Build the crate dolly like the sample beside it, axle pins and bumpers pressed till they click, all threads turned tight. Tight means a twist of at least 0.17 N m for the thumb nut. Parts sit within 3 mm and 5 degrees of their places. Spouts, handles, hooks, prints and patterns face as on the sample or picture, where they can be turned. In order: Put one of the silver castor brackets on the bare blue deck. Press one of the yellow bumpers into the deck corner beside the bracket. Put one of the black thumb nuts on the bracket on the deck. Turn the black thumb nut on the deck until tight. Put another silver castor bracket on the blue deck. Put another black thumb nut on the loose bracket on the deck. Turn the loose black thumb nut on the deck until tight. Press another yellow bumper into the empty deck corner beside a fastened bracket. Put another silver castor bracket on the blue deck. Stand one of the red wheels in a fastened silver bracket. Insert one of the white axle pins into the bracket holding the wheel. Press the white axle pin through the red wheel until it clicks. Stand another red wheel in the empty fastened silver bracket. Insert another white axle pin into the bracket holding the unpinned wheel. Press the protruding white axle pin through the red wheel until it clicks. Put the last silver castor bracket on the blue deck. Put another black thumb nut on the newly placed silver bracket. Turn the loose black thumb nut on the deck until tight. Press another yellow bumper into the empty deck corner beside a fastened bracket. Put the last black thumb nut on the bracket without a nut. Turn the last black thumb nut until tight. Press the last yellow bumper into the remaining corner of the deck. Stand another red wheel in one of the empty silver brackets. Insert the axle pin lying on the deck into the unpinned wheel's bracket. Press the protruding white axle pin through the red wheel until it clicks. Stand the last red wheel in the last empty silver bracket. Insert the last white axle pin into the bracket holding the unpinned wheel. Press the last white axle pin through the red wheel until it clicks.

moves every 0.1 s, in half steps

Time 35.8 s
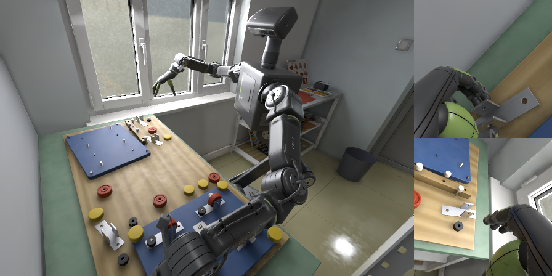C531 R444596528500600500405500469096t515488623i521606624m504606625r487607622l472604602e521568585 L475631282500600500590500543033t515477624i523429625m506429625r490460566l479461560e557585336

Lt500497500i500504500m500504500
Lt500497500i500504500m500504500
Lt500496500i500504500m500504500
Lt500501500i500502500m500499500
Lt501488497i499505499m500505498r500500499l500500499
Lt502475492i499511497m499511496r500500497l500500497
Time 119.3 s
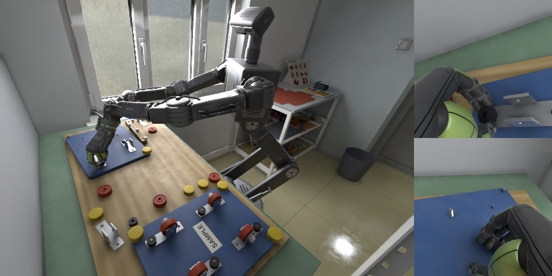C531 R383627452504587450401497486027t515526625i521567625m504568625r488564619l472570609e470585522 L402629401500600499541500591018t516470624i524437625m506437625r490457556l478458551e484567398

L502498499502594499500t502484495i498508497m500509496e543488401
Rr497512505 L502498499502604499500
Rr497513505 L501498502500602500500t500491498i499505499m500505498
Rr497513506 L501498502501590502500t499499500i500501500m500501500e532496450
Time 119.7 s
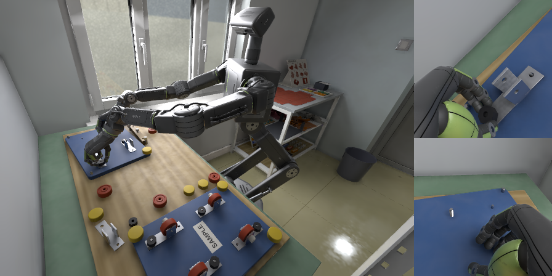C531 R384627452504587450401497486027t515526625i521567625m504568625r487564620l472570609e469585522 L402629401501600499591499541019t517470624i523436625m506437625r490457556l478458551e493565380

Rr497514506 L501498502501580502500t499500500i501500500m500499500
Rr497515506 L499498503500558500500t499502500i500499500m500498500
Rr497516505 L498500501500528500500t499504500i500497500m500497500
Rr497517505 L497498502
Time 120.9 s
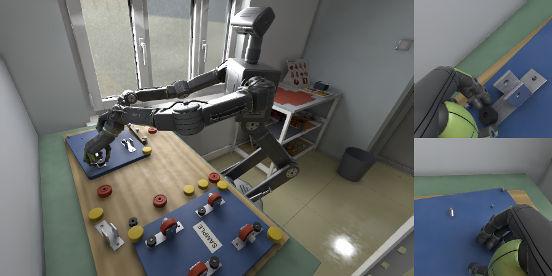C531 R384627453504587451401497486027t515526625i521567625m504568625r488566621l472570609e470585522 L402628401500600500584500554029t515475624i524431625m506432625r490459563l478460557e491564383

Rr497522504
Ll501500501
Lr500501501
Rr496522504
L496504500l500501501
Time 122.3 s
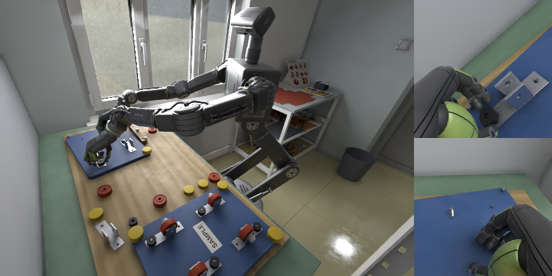C531 R384627453504587451401497486027t515526625i521567625m504568625r487566621l472570609e470585522 L402628400493600494583509555029t516475624i524431625m506432625r490460566l478461560e492564381

L489502462
L474502465
L462502481
L455502504t501495499
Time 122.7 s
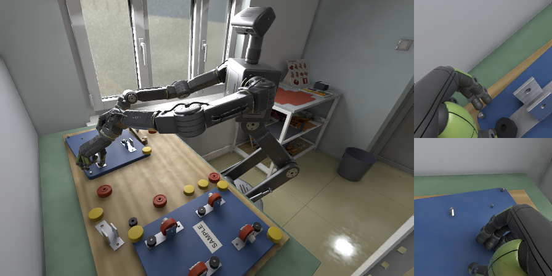C531 R384627453504587451401497486027t515526625i521567625m504568625r487567621l472570609e470585522 L398628393492599494583510555032t513478625i524431625m506432625r490460566l478461560e491565382

Rr496525503 L462502526e473498544
L478502544t505497500
L499502548
L521506539t504504501
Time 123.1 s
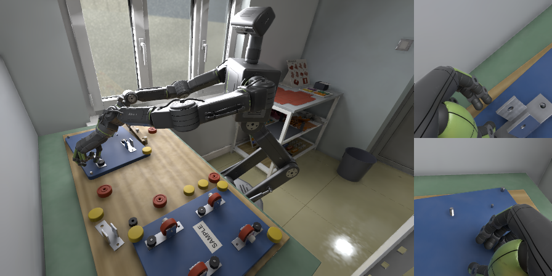C531 R384627452504587451401497486027t515526625i521567625m504568625r487567620l472570609e470585522 L393627399492599494583510555024t514470623i524431625m506432625r490460566l478461560e488565389

L535504519t502505501
L539502495t500504501
L530502477t498503501
L515502463t497503500
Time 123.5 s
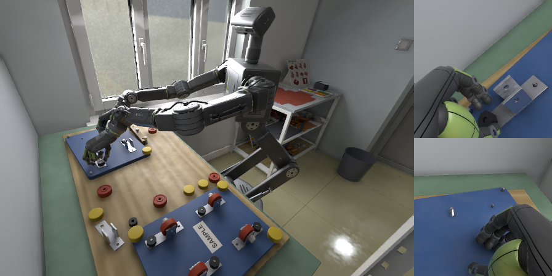C531 R384627452504587451401497486027t515526625i521567625m504568625r488567621l472570609e470585522 L400628401491599494583511555029t519475625i524431625m506432625r490460566l478461560e492564382

Rr496524504 L494502459t496501500
L474502465t496498499
L461502482
L456502506t500494499
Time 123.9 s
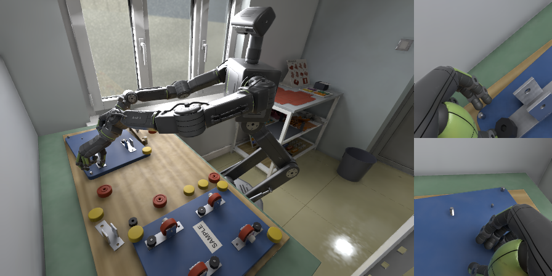C531 R384627452504587451401497486027t515526625i521567625m504568625r488567621l472570609e470585522 L397628393492599494583510555033t512479625i524431625m506432625r490460566l478461560e491565382

Rr496523504 L465502526
L477502542t505496500e480496536
L499504548
L521504541t505504502
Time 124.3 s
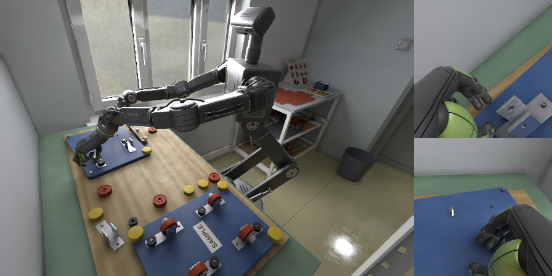C531 R384627452504587451401497486027t515526625i521567625m504568625r488567620l472570609e470585522 L393628400492599494583510555022t514469623i524431625m506432625r490460566l478461560e487565389

L535504519t503507502
Rr496523504 L538502498t500508502
L530502477t499506501
L515502463t497504500
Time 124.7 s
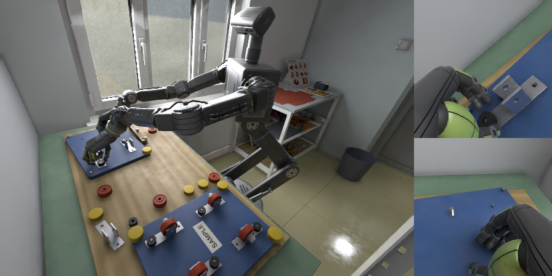C531 R384627452504587451401497486027t515526625i521567625m504568625r488567621l472570609e470585522 L401628400491599494583511555031t518477625i524431625m506432625r490460566l478461560e491564382

L495502461
L475502466t497498499
L462502484t497496499
Rr496522504 L456502506t499493499
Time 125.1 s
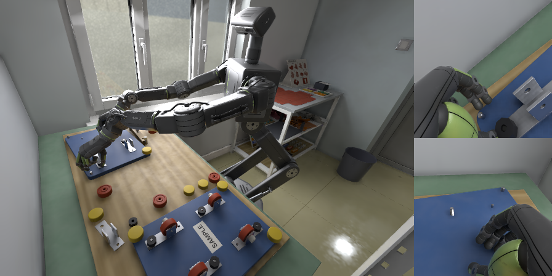C531 R384627452504587451401497486027t515526625i521567625m504568625r488567621l472570609e470585522 L397628393492599494583510555035t512481625i524431625m506432625r490460566l478461560e491565382

L465502526t502493499
L479502543t505494500e480496533
L499502548t506499500
Rr496522505 L519502542t505504501
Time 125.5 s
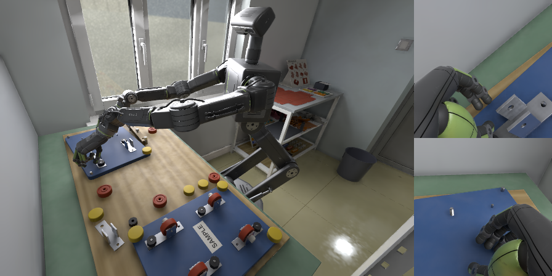C531 R384627452504587451401497486027t515526625i521567625m504568625r487567620l472570609e470586522 L393628399492599494583510555022t514468623i524431625m506432625r490460566l478461560e488565389

L534504521t503507502
L538504498t500508502
L530502477t499506501
L515502463
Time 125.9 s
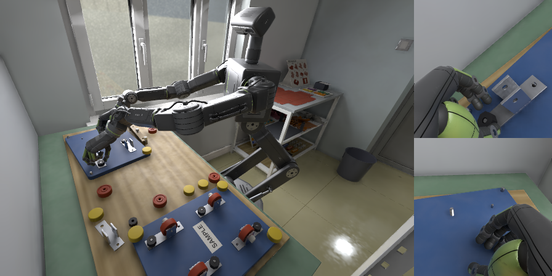C531 R384627452504587451401497486027t515526625i521567625m504568625r487567621l472570609e470585522 L400628401491599494583511555029t519475625i524431625m506432625r490460566l478461560e491564382

L497502460t496502500
L476502465
L461502482t497496499
Rr497522504 L455502504t499494499
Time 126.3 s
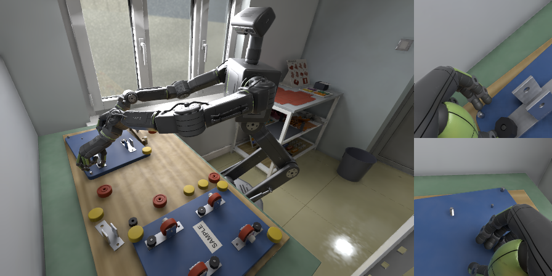C531 R384627452504587451401497486027t515526625i521567625m504568625r487567621l472570609e470585522 L398629393492599494583510555035t512481625i524431625m506432625r490460566l478461560e491565382

L463500527t502493499
L478502544t504494500
L498502550t506499501e490494518
L520504549t505504501
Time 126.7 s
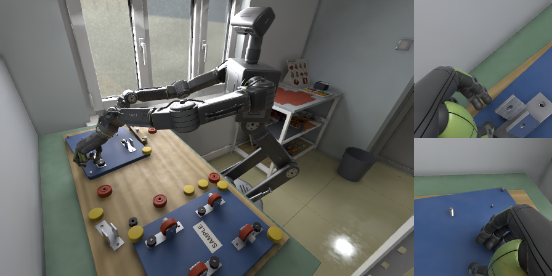C531 R384627453504587451401497486027t515526625i521567625m504568625r488566621l472570609e470585522 L393628400492599494583510555022t514469623i524431625m506432625r490460566l478461560e487565389

Rr496523504 L536504527t503507501
L542502496t501505501
L531502481503500493500t499502500
L511506487509500485500
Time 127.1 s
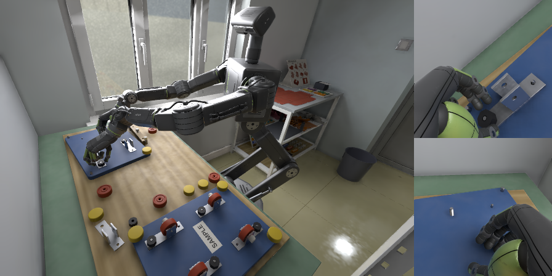C531 R384627453504587451401497486027t515526625i521567625m504568625r488567621l472570609e470585522 L401629401492599494583510555029t517475624i524431625m506432625r490460566l478461560e491564383

L498506497511500484500
Rr496523504 Lt499500500
L497502502
hold
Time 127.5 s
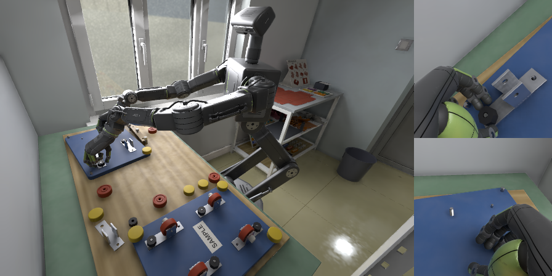C531 R384627453504587451401497486027t515526625i521567625m504568625r488567621l472570609e470585522 L401629401500600499583500556029t515475624i524431625m506432625r490460566l478461560e490564384

hold
Rr495524504 L498498501494500509500
L500496500489500516500
L500498484491500512500
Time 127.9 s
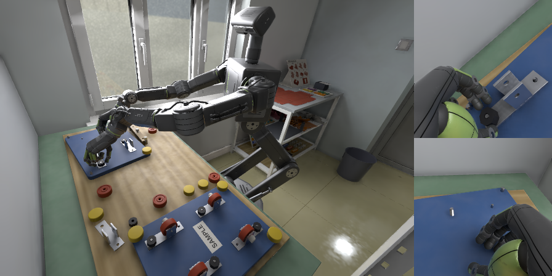C531 R384627452504587451401497486027t515526625i521567625m504568625r487567621l472570609e470585522 L401629400493600494583509555029t515475624i524431625m506432625r490460566l478461560e491564382

L495500465e509494485
L481502462e499494498
L467502469500500500500
L457502491t501495500
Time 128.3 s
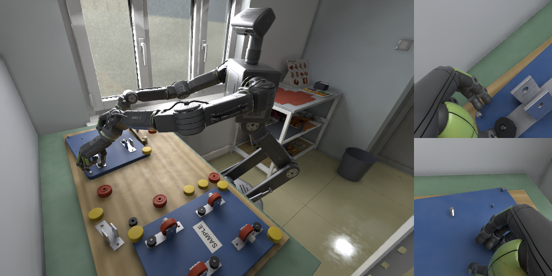C531 R384627452504587451401497486027t515526625i521567625m504568625r487567621l472570609e469586522 L399629394492599494583510555033t513479624i524431625m506432625r490460566l478461560e491564382

L457502514t502494500
L470502535t504495500
Rr496524504 L489502547t505499500
L512504542t505503501
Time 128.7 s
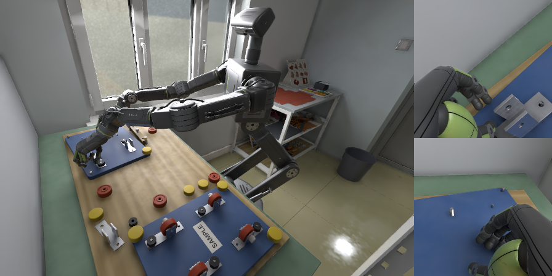C531 R384627452504587451401497486027t515526625i521567625m504568625r487567621l472570609e469586522 L393628399492599494583510555023t515469624i524431625m506432625r490460566l478461560e487565389

L528504530t503505501
Rr496524504 L536502506t500504501
L537502491501500497500t499503500
L522504489507500489500t498502500
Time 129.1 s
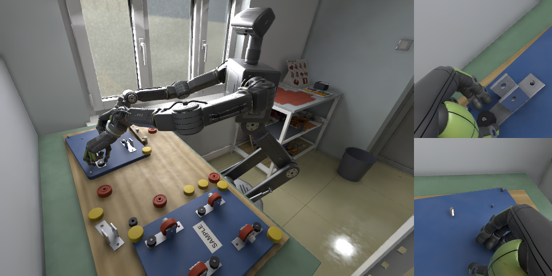C531 R384627452504587451401497486027t515526625i521567625m504568625r487567621l472570609e469586522 L401629401493600494583509555029t517475625i524431625m506432625r490460566l478461560e491564383

Rr497524503 L503506493512500481500t497501500e497492507
L494504499
L494502501504500495500
hold
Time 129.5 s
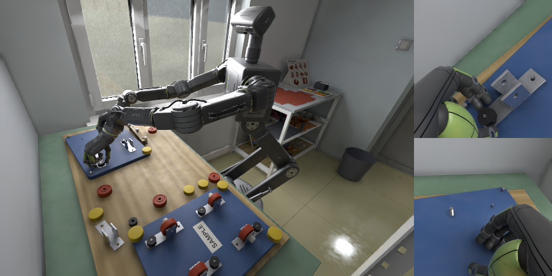C531 R384627453504587451401497486027t515526625i521567625m504568625r488567620l472570609e470585522 L401630401501600500583499556029t515476625i524431625m506432625r490460566l478461560e490563384

L498500501500500500500
Rr496524504
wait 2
Rr495523504
L499500498496500505500
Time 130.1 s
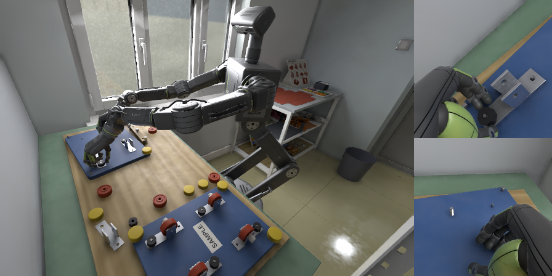C531 R384627452504587451401497486027t515526625i521567625m504568625r488567620l472570609e470585522 L401630401500600500583500556029t515476625i524431625m506432625r490460566l478461560e490564384

L500496500489500513500
L502496492491500515500
Rr496522504 L499498472495500508500
L488502461
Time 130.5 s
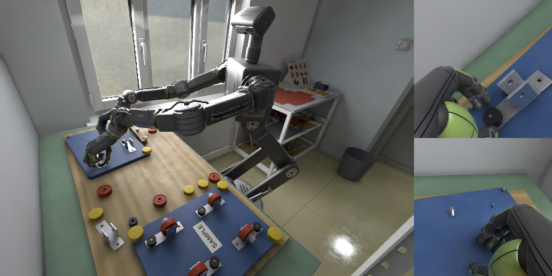C531 R384627452504587451401497486027t515526625i521567625m504568625r487567620l472570609e470585522 L402629398492600494583510555031t515477625i524431625m506432625r490460566l478461560e492564381

L472502466t500498499
L462502484
L458502507t502495499
Rr496521505 L463502527
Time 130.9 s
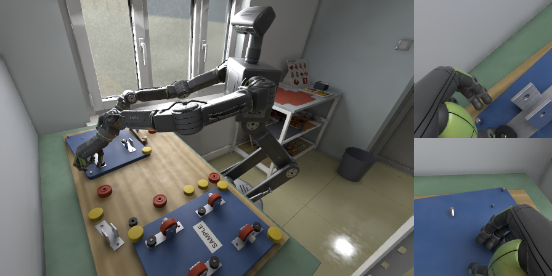C531 R384627452504587451401497486027t515526625i521567625m504568625r487567620l472570609e470585522 L395629393492600494583510555029t512475624i524431625m506432625r490460566l478461560e490565385

L472502546t505498500
L495504550e488496522
L523504542t502502501e504490491
L542500519t499502501e518490463
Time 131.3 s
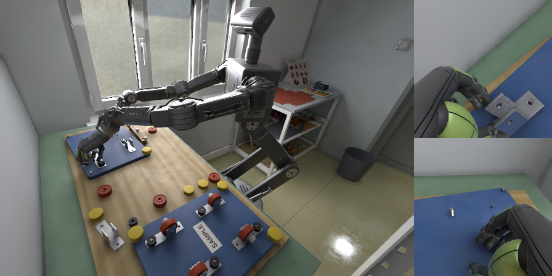C531 R384627452504587450401497486027t515526625i521567625m504568625r488566621l472570609e470585522 L394629403492600494583510555027t516473624i524431625m506432625r490460566l478461560e487564390

Rr496522504 L545500493e525490452
L533504482504500495500t499501500
L511504487509500485500
L495504496511500484500
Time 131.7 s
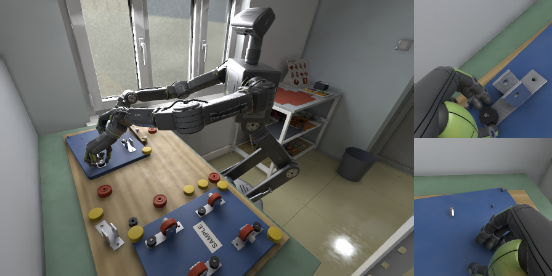C531 R384627452504587451401497486027t515526625i521567625m504568625r487567621l472570609e469586522 L402629400496600497583505556029t515475625i524431625m506432625r490460566l478461560e491563383

hold
hold
L498502501499500498500
hold
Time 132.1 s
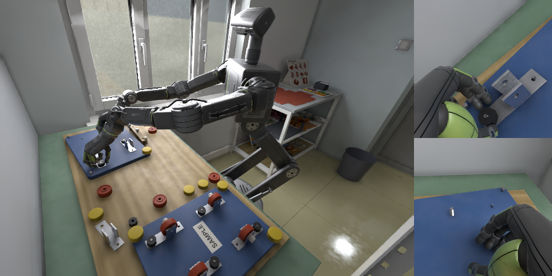C531 R384627452504587451401497486027t515526625i521567625m504568625r487567621l472570609e469586522 L401630401500600499583500556029t515475624i524431625m506432625r490460566l478461560e490563384

hold
Rr497522504 L499500498500466500500
L499500498500432500500t500496500i500504500m500504500
L498500501500418500500t500495499i499503499m500502499
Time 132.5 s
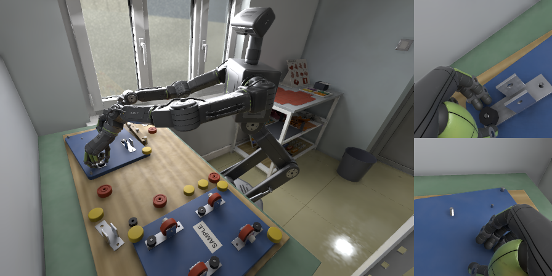C531 R384627452504587451401497486027t515526625i521567625m504568625r488567621l472570609e469586522 L401629400500600500567500574027t515474624i524432625m506432625r490460566l478461560e487564390

L499502503500422500500t500499500i500504500m500503500
Rr496522504 L498502501500450500500t501494499i500502500m500502500l501500499e477502566
L497500499499488498500t502488497i499504499m500504499r500500497l501500498
L496500498499536498500t502483495i499507498m500507497l501500497
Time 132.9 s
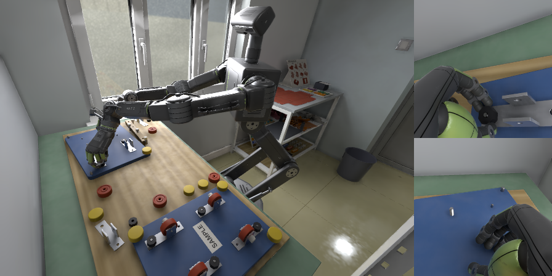C531 R384627453504587450401497486027t515526625i521567625m504568625r488567621l472570609e470585522 L401629401501600500537500593021t515472624i524436625m506435625r490460565l479461559e482565402

L496502498500576500500t502485496i499506498r500500497
L496500498500598500500t501486496i499506498r500500497l501500497
L497500499500606500500r500500497e549488411
L497500499501600502500t501486496i500505499r500500497l500499498
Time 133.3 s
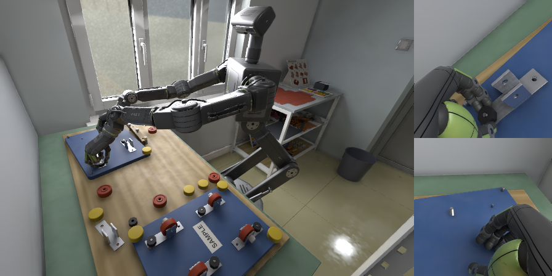C531 R384627453504587451401497486027t515526625i521567625m504568625r488567621l472570609e470585522 L402630401501600499586499551019t515471624i523437625m506436624r490460561l479461555e490563383

Rr495522504 L496500500501588502500t500487497m500504499r500499497l500500498e527492456
L496500500500574500500t500490497i500504499m500503499r500500498
L496498500500546500500t500497499i499501499m500501499r500500501l501500500
L494500501501520502500t500501500i499499500m500499500l500500501
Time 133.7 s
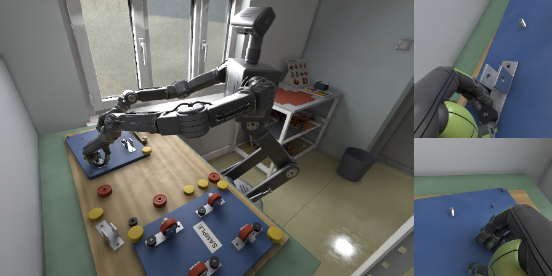C531 R384627452504587451401497486027t515526625i521567625m504568625r487567621l472570609e470585522 L402630401501600499600499502020t516472624i524436625m506436624r490460559l479461553e495563377

Rr496522504 Lt499502500i499497500m500497500
Lt499501500i500497500l500500501
hold
Lm500499500
hold
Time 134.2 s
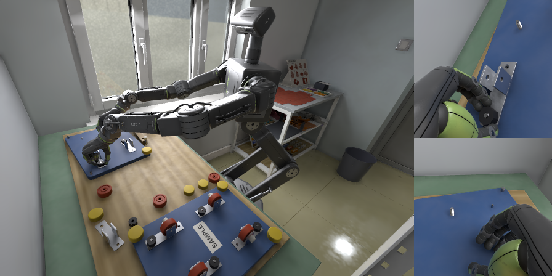C531 R384627452504587451401497486027t515526625i521567625m504568625r487567621l472570609e470585522 L401630401500600499600500499025t516474624i523435624m506433624r490460561l479461555e495563377

Li501497500
Rr497521504 L497502502501496497500
L498502504501468497500i501496501e494510509
L495502503500436500500e488520519
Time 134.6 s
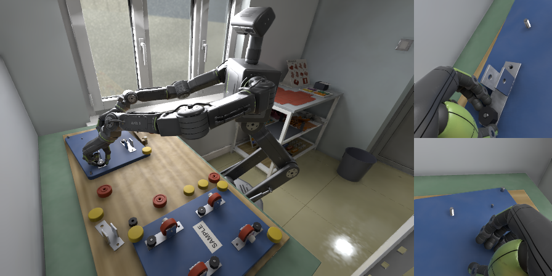C531 R384627452504587451401497486027t515526625i521567625m504568625r488567621l472570609e470585522 L401630401501600500599499515027t515474624i524432625m506433624r490460561l479461555e495564377

L497502502500418500500i500501500
L497502499499404498500t500501500i500501500m500499500r500500502l500500502
L497500499497396499500t500495500i500508500m500503501r500500505l500500505
L500500500497398499500i500508501
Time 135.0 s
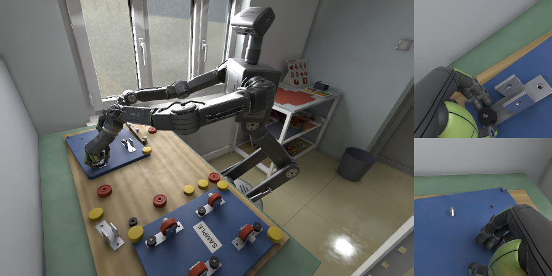C531 R384627452504587451401497486027t515526625i521567625m504568625r488567621l472570609e470586522 L401630401500600500565500576023t515473624i524436625m506434625r490460564l478461558e488567388

L500500500499408498500t499500500i500504500m500504500
L500502500499442498500t500501500i500499500m500505500
L500504500499478498500t501491498i499505498m500504498l501500500
Lt503476492i498513496m500511495r500499498l501500498
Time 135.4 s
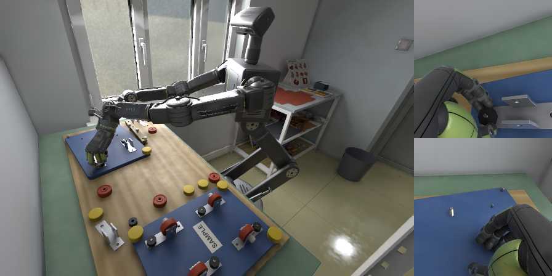C531 R384627453504587451401497486027t515526625i521567625m504568625r488567621l472570609e469586522 L401630401501600500534500594020t515471624i524439625m506436625r490460566l479461560e482568403

Rr496522504 L500502500500502500500t504464485i497519493m499517492r500500497
Lt505463483i496519492m499519491r500500497l501500497
L499502498500504500500t504466485i496518493m499517492r500500497
L499502498499526498500t503472489i497515495m499514494r500500497l500500498
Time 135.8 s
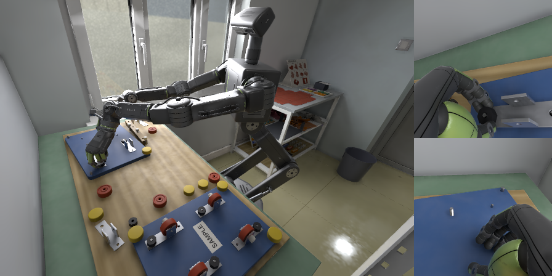C531 R384627453504587451401497486027t515526625i521567625m504568625r488567621l472570609e470586522 L401630401500600500538500593017t515470624i524439625m506436625r490460562l479461556e483568402

Rr495522504 L499500498499552498500t504469487i497517494m499516493r500500497l500500498e523490434
L499502498500564500500t503466484i497519492m500517492r500500497l500500498
L497502499502568499500t501464484i497520492l500499498
L497502502502576499500t499465484i497519492r500499498l500499498
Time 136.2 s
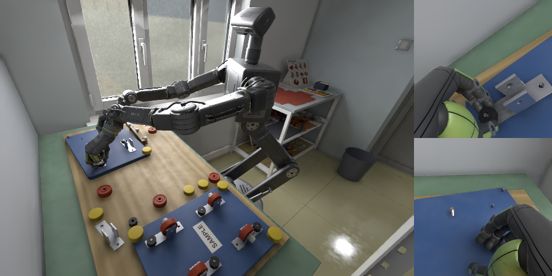C531 R384627452504587451401497486027t515526625i521567625m504568625r487567621l472570609e470586522 L401630401501600499576500565016t519470624i525440625m507438625r490460559l479460554e488567388

L497500502500580500500t499466485m499515493r500499498l500499498
L497500502501552502500t498467486i496518493m498514494l500499498
Rr496521504 L497500502501520502500
L497500502500504500500t494468487i498518493m499511495r499499499l500499499
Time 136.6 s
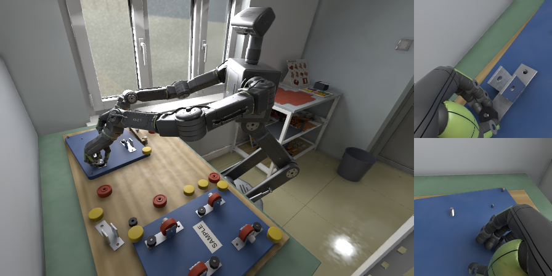C531 R384627452504587451401497486027t515526625i521567625m504568625r487567621l472570609e470586522 L401630401500600500592500538016t521469624i523439626m505439625r490459557l478459552e493567380

Lt494470487
L497500502500502500500t493470487i498517493m501510495r499498499
Rr497521504 L497502502500516500500t492471487e503492493
L495500503500530500500t491471488i497516494
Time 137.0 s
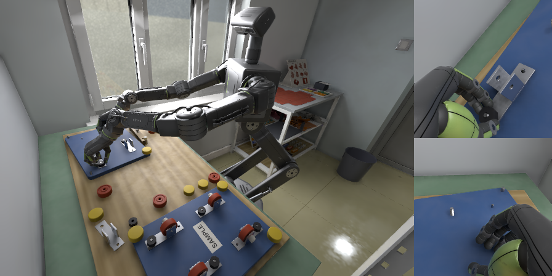C531 R384627452504587451401497486027t515526625i521567625m504568625r487567621l472570609e470585522 L401630401500600500595500532016t520470624i524439625m506439625r490457556l478458551e494566380

L495500503500532500500
L497500502500526500500
L497500502500516500500
Lt489471488m500509496
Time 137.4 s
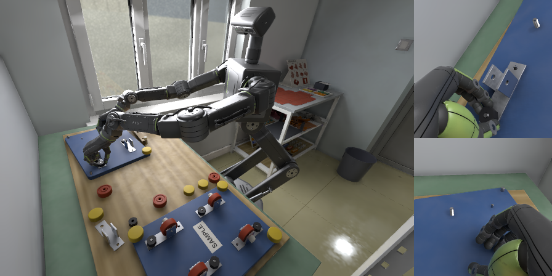C531 R384627452504587451401497486027t515526625i521567625m504568625r488567621l472570609e470585522 L401630401500600500598500517016t521470624i524439626m506439625r490457556l478458551e495566378

hold
hold
L497502502500514500500t488471488
L497502502500524500500
L497500502500526500500t487471487
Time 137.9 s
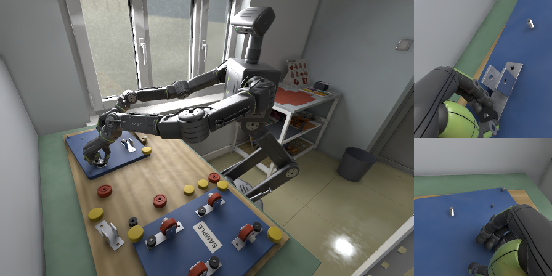C531 R384627452504587451401497486027t515526625i521567625m504568625r488567621l472570609e470585522 L401630401500600500600500509016t520470624i524439626m505439625r490457556l478458551e496567377

L497502502499522498500
hold
Rr496520504 L497500502500506500500
Lt487470487
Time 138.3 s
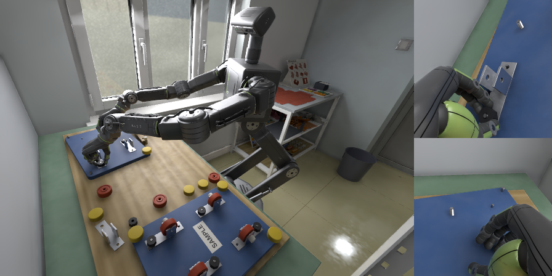C531 R384627452504587451401497486027t515526625i521567625m504568625r488567621l472570609e470585522 L401630401500600500600500500016t520470624i524439626m505439625r490457556l478458551e496567377

hold
L497502502500500500500t494477492i498513496m500507497
L497500502500490500500t496492498i500504499m500502499
L497500502500478500500t500501500i500499500m500499500
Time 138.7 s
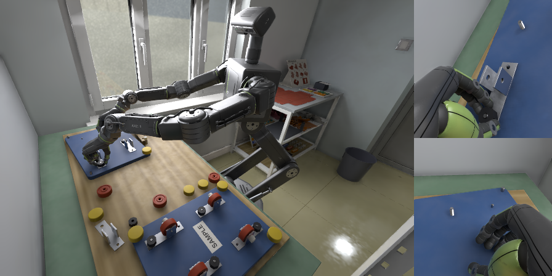C531 R384627452504587451401497486027t515526625i521567625m504568625r488567621l472570609e470585522 L401630401500600500600500504017t520470624i524439626m505439625r490457556l478458551e496567377

L497502502500470500500t500503500i500497500m500497500
L497502502499470498500t500504500i500495500m500495500
L498502501499482498500t497506500i500492500m501492500r500500503l501502502
Lt496504500r500501504l500501502
